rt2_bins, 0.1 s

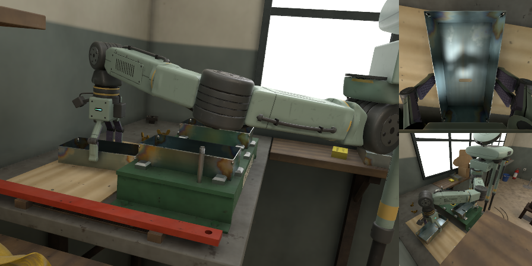R 843 67 30, 0 0 -100, 15 -99 0, 113. Base. Camera 405 762 289, 25 -94 -23, -96 -28 9

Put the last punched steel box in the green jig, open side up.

0 128 128 127 128 128 128 16 128 128 128
